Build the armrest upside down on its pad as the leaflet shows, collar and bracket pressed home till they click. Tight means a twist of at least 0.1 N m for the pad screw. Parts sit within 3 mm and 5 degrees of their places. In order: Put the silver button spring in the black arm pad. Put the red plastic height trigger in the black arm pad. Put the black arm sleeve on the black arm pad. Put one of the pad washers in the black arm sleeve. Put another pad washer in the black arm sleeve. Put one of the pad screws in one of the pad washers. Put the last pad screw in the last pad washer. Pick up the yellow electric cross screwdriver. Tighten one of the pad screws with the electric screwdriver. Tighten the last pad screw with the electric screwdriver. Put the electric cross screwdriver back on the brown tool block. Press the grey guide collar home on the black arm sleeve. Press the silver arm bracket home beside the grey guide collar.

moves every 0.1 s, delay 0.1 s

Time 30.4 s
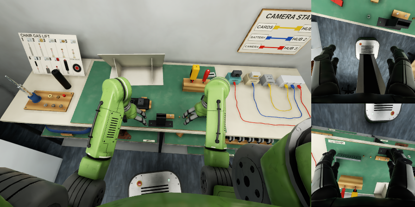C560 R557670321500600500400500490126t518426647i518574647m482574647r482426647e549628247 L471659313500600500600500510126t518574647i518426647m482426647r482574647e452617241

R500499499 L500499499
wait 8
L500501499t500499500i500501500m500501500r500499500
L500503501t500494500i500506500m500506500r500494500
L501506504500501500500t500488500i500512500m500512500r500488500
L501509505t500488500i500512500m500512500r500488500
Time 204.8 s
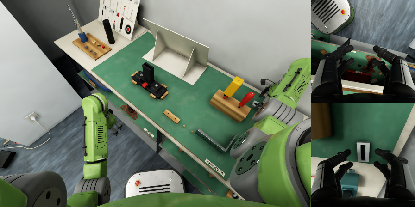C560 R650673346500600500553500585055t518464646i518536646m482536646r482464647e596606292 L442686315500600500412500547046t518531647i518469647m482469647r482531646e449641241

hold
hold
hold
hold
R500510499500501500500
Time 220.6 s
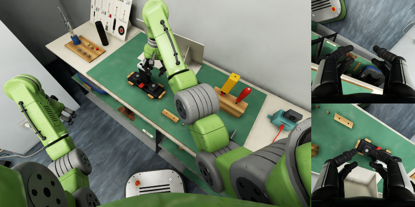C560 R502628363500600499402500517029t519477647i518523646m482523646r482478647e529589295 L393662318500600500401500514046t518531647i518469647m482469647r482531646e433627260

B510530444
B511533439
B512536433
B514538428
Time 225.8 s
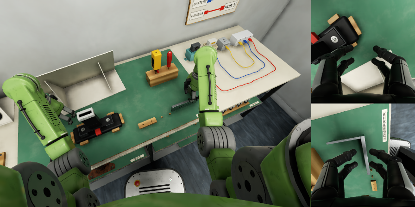C560 R551662350500600500532500405029t519477647i518523646m482523646r482477647e550620276 L393661318500600500401500514046t518531647i518469647m482469647r482531646e434626259

hold
hold
hold
hold
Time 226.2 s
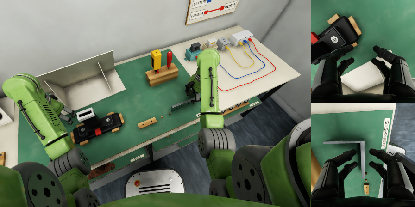C560 R552663350500600500538500408029t519477647i518523646m482523646r482477647e550621276 L393661318500600500401500514046t518531647i518469647m482469647r482531646e434626259

R501500499
hold
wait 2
R500499499
R500501499
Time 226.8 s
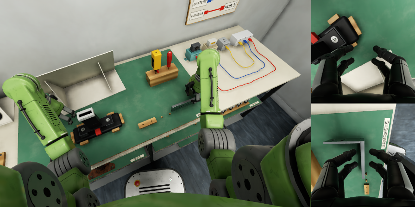C560 R552663350500600500538500408029t519477647i518523646m482523646r482477647e550621276 L393661318500600500401500514046t518531647i518469647m482469647r482531646e434626259

R499510500
R498519500501501499500
R499523500
R500524499
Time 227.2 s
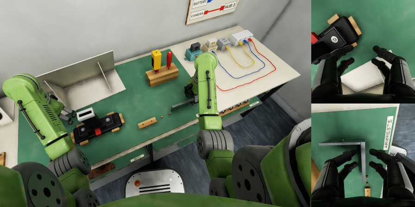C560 R551670350501600500537500407029t519477647i518523646m482523646r482477647e550624275 L393661318500600500401500514046t518531647i518469647m482469647r482531646e434626259

R501520499
R501514499
R500507499
hold
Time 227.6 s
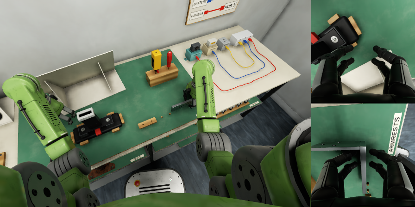C560 R552677350501600500537500407029t519477647i518523646m482523646r482477647e550627274 L393661318500600500401500514046t518531647i518469647m482469647r482531646e434626259

hold
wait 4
R500499500
hold
R500500499
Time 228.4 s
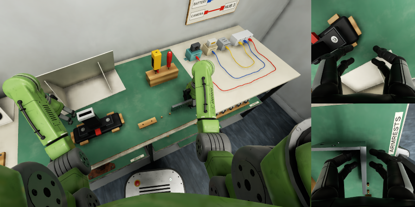C560 R551677351501600500537500407029t519477647i518523646m482523646r482477647e550627274 L393661318500600500401500514046t518531647i518469647m482469647r482531646e434626259

hold
Rt500503500i500498500m500498500r500503500
Rt500506500i500495500m500495500r500505500
Rr500505500
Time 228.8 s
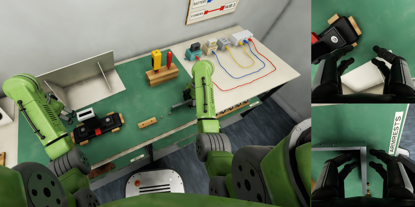C560 R551677351501600500537500407027t519478647i518522646m482522646r482478647e549627274 L393661318500600500401500514046t518531647i518469647m482469647r482531646e434626259

Rt500506500i500495500m500495500r500506500
Rt500506500i500495500m500495500r500506500
Rt500506500i500495500m500495500r500506500
Rt500506500i500495500m500495500r500506500
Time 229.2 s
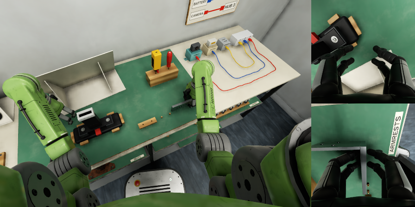C560 R551677350501600500537500407014t519486647i518516646m482517647r482485647e549627274 L393661318500600500401500514046t518531647i518469647m482469647r482531646e434626259

Rt500506500i500495500m500495500r500506500
Rt500501500i500499500m500498500r500506500
Rt500508496i500490496m500490496r500510495
Rt500520489i500472485m500472485r500527484
Rt500531480i500458471m500458471r500541469
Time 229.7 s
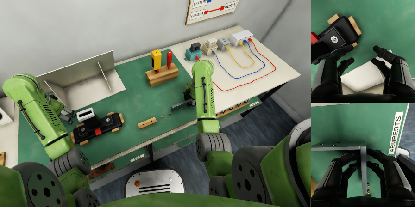C560 R551677351501600500537500407008t519490647i518513647m482514647r482490647e550628274 L393661318500600500401500514046t518531647i518469647m482469647r482531646e434626259

Rt500533477i500455466m500455466r500544465
Rm500456467r500543466
Rt500532478i500456467
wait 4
R501497499
hold
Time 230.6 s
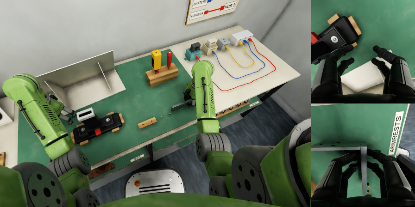C560 R551677350501600500537500407005t519491646i518512646m482512646r482491646e549628274 L393661318500600500401500514046t518531647i518469647m482469647r482531646e434626259

hold
hold
R500483499501501497500 L500487499500496500500
R500469499503502492500 L499475499500492500500
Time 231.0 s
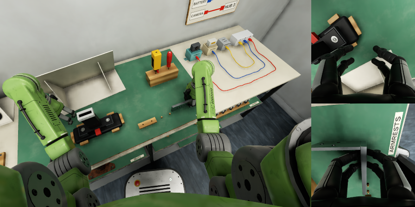C560 R552675350503600500537499407005t519491646i518512646m482512646r482491646e549627274 L393659317500600500401500511046t518531647i518469647m482469647r482531646e434624258

R502457498507503484500 L499472498500491500500
R503450495509504476500 L499476498500492500500
R504448495510505472500 L499486498500495500500
R505450495510506472500
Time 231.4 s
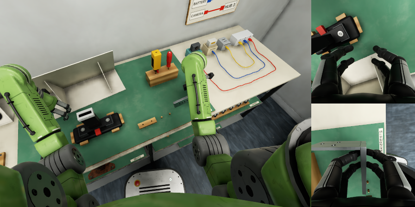C560 R554655349535593512531500405005t519491646i518512646m482512646r482491646e544624271 L392649318500600500400500500046t518531647i518469647m482469647r482531646e434614259

R506451496509506472500
R507451496508506471500
R508453495507506471500
R508452495507505471500
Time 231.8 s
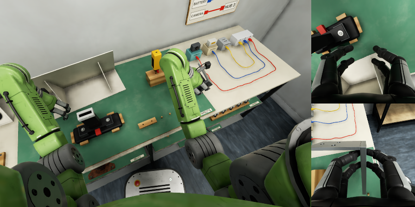C560 R558634348572567517522500403005t519491646i518512646m482512646r482491646e538622271 L392649317500600500400500500046t518531647i518469647m482469647r482531646e434614259

R508452495506505471500e490499503
R508453495506505471500
R509454495506506470500
R510456495505506471500
